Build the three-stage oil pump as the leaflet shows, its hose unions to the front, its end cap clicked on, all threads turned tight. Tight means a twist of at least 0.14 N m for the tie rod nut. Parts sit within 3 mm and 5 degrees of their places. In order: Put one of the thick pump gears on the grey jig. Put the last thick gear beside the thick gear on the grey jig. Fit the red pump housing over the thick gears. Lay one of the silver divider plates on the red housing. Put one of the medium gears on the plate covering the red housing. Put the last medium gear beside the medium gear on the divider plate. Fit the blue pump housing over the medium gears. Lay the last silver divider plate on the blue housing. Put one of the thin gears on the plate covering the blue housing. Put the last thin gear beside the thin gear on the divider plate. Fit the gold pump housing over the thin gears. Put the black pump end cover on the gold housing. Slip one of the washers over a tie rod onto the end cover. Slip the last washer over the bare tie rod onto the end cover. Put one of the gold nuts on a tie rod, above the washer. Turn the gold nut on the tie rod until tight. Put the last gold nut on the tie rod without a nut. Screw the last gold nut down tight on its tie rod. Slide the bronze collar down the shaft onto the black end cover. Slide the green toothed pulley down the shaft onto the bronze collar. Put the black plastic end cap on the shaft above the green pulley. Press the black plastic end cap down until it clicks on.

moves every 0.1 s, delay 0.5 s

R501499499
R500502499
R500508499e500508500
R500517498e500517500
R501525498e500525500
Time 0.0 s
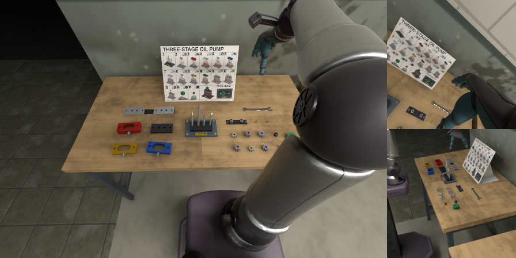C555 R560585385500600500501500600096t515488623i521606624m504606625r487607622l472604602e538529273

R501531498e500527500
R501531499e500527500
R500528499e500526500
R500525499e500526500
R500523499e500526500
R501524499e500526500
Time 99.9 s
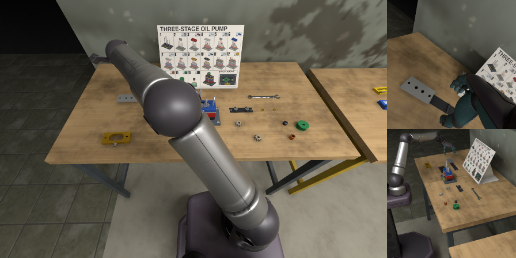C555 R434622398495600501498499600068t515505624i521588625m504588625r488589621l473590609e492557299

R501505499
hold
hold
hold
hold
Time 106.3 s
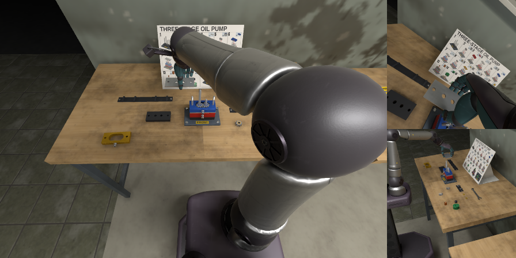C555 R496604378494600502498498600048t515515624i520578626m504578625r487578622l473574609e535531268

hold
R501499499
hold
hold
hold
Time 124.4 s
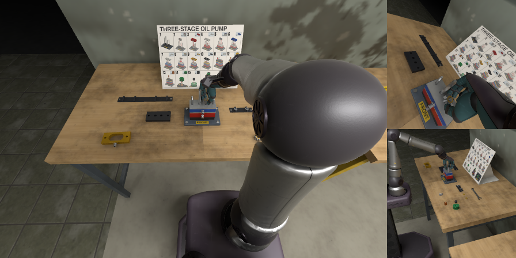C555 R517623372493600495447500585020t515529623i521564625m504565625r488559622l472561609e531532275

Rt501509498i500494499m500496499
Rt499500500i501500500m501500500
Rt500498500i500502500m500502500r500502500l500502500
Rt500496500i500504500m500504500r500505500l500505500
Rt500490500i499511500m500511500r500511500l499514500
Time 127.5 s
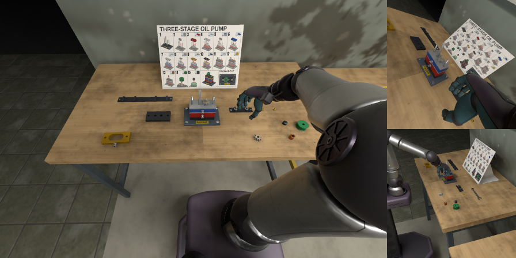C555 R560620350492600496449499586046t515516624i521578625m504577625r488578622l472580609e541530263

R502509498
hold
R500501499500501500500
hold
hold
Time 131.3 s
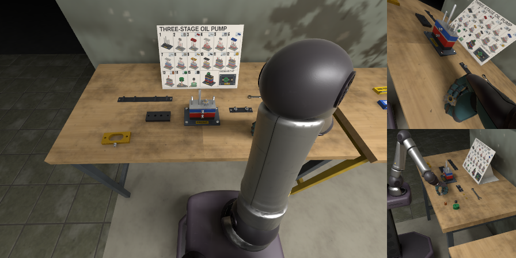C555 R574646341492600496449500586021t515530623i521565625m504567625r488562622l472564609e538535291

R458453520t502516495i500490497m501495498
R454457522t502518494i500489497
R453457523m500494498
R453458523500499500500t502518494i499487496m500493498r500498500l500498500
R452459523m500492498
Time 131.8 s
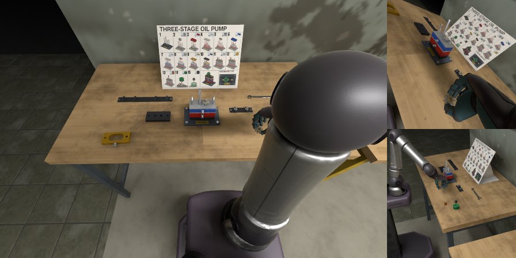C555 R568630344492600496448500586021t515529624i521565625m504567625r488562622l472564609e539531269

R450464524
R446471525
R443482527500500501500
R441492528
R440499529
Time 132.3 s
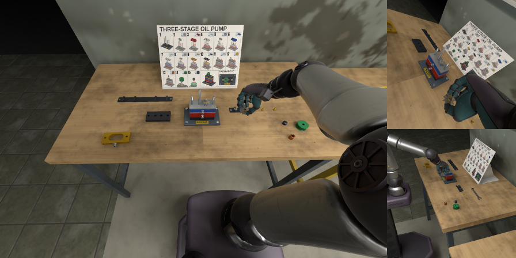C555 R549611354493600495447500585020t515530624i521565625m504567625r488561622l472563609e546530255

R443502528
R456502521
R473501512
R489500505
R497499501
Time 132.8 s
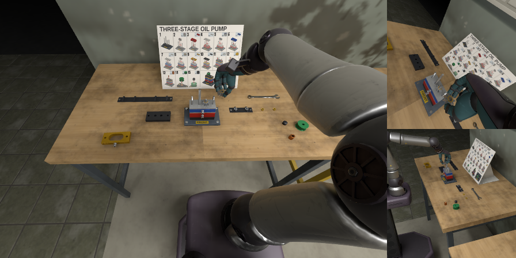C555 R525602365493600495447501585020t515530624i521565625m504566625r488560622l472562609e541530262

hold
hold
hold
hold
hold
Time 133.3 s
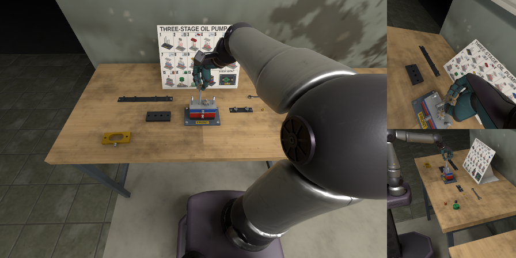C555 R510603373493600495447500585020t515530624i521565625m504566625r488560622l472562609e536531268

hold
hold
R502499499
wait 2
R502499498
R502500496
R502502496
R502504497t501518495m500492497
R501505498
R501505499
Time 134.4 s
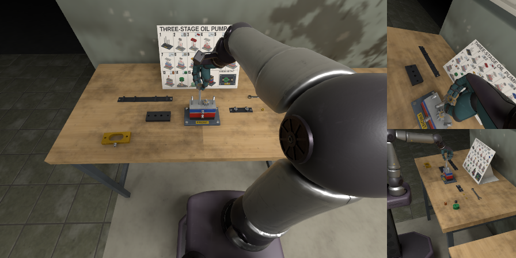C555 R510603373493600495447500585020t515530624i521565625m504566625r488560622l472562609e536531268

R501505499
R501505499
R501504499
hold
hold
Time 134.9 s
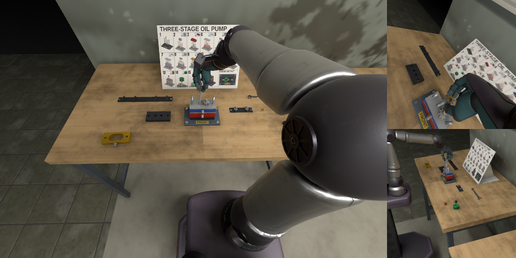C555 R510604372493600495447500585020t515530624i521565625m504566625r488560622l472562609e537531268

hold
R501505498
R501511498
R501520498
R502526498
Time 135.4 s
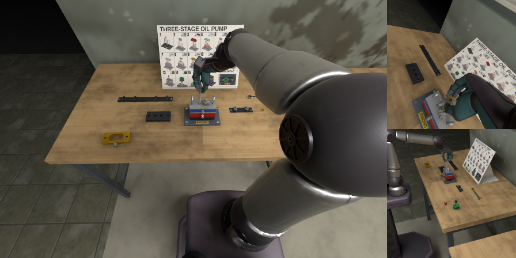C555 R510606372492600495447500585020t515530624i521565625m503566625r488560622l472562609e536531268

R502528498
R502525498
R501520498
R501514498e493501506
R501508498
hold
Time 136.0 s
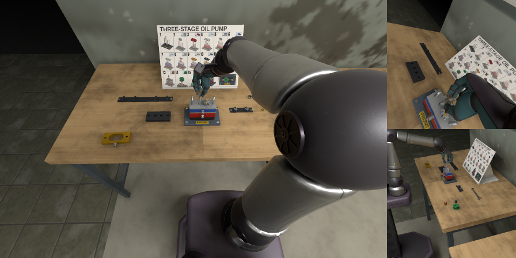C555 R510613372492600495447500585020t515530624i521565625m503566625r488560622l472562609e535531271

R502501499
R502500499
hold
hold
hold
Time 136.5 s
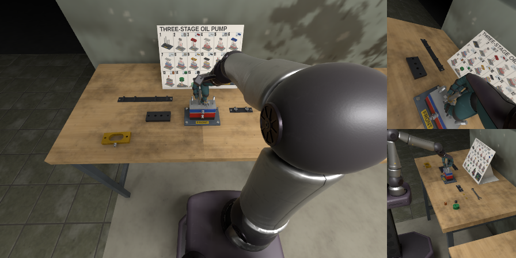C555 R510620372492600495447500585020t515530624i521565625m503566625r488560622l472562609e533531273

R501501499
R501503499
R501505498
R502505498
R502505498
R502505498
R501505498
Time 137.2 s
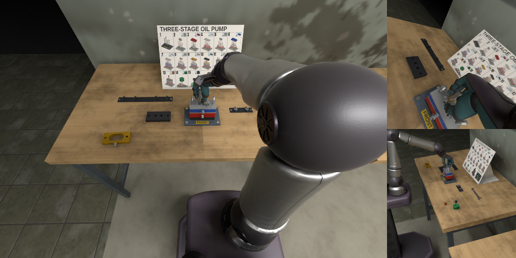C555 R510621372493600495447500585020t515530624i521565625m503566625r488560622l472562609e532532273

R501505498
R501505499
R502504499
hold
hold
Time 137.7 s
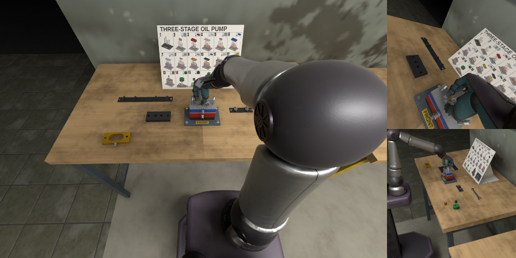C555 R510623372492600495447500585020t515530624i521565625m503566625r488560622l472562609e532532274

hold
Rt500509498i500494499m500496499
Rt500501500i500499500m500499500
Rt500498500i500502500m500502500r500502500l500502500
Rt500496500i500504500m500504500r500505500l500505500
Rt500488500i500510500m500510500r500511500l500514500
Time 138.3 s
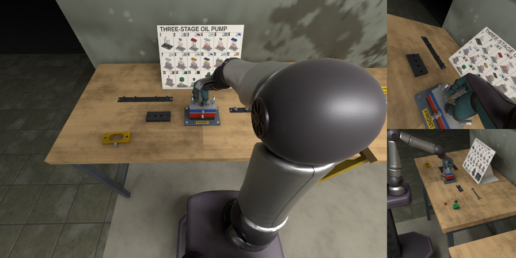C555 R511625372493600495447500585020t515530624i521565625m503566625r488560622l472562609e531532275

R501499499t500476500i500524499m501521500r500524500l500525500
Ri500522499m501519500
Ri500513499m501513499r500514500l501512499
Ri500502500m500504500r500508499l500505498
Rt500499500
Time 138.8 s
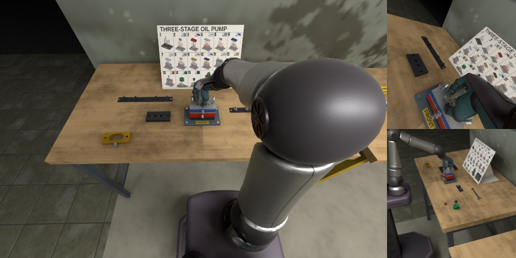C555 R511625372493600495447500585031t515525625i521570626m503571625r488565622l472568610e531532275

Rm500499500
hold
R501492499
R501480499
R501463499
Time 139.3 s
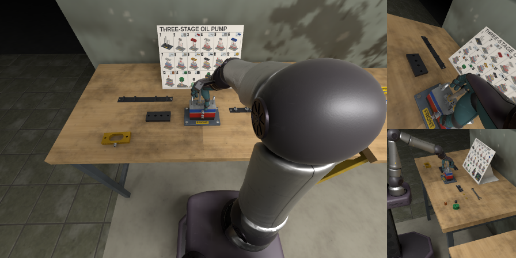C555 R511625372493600495447500585071t515504624i521590625m504590625r488589622l473589609e531532275

R501449498
R493445496
R480451491500503499500
R463466485500506499500
R450482481501508499500
R443496478501509499500
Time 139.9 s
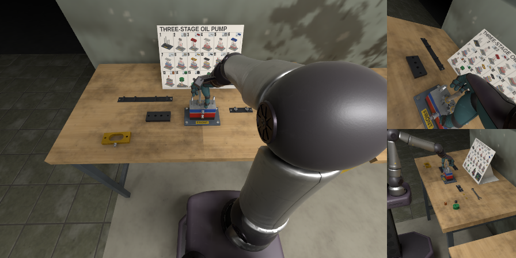C555 R511617372493600495447500585070t515504625i521589625m504589625r488590621l473588609e534531271

R440505478501510498500
R440511477500510498500
R441516478501510499500
R443520478501510499500
R444523478501510499500
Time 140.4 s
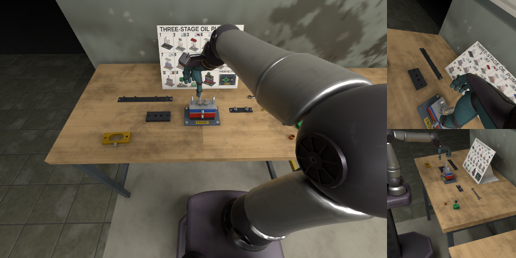C555 R498601367494600496452500588070t515504625i521589625m504589625r488590621l473588609e540530263

R444523478500510499500e466505507
R444524479500510499500e460507505
R444524479501510499500e455509502
R444524479501510499500
R445523479501510499500
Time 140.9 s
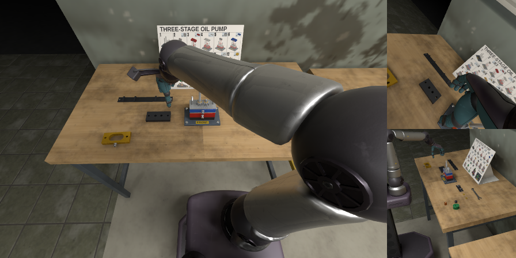C555 R472607358496600498466501594070t515504625i521589625m504589625r488590621l473588609e534531265

R444523478500510499500
R447527479500509499500
R452534481500508499500
R465535486501506499500
R480529492
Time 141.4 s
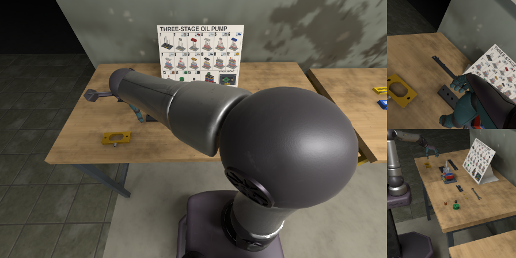C555 R448618349498600499480500598070t515504625i521589625m504589625r488590621l473588609e515535267

R493518497
R500509499
hold
hold
hold
